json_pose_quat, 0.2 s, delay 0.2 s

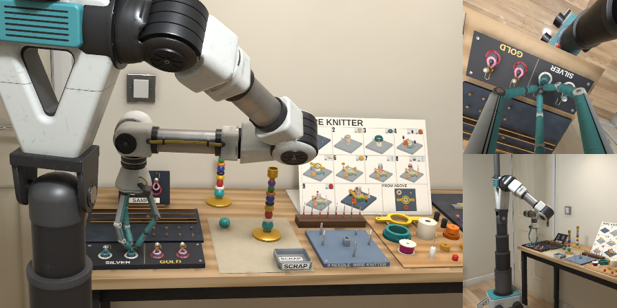R 296 -62 36, 0 0 -100, -13 99 0, 14, tips 0 -12 199, 13 7 200, -12 7 199. Base. Camera -911 -409 720, 94 9 -33, 12 -99 7
{"arm": {"position": [0.296, -0.062, 0.036], "rotation": [0.001, -0.067, 0.998, 0.002], "gripper": 0.014, "thumb": [0.000, -0.012, 0.199], "index": [0.013, 0.007, 0.200], "middle": [-0.012, 0.007, 0.199]}, "base": [0.000, 0.000, 0.000]}

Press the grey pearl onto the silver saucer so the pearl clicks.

{"arm": {"position": [0.295, -0.060, 0.046], "gripper": 0.008, "thumb": [0.000, -0.009, 0.199], "index": [0.009, 0.005, 0.200], "middle": [-0.009, 0.005, 0.199]}}
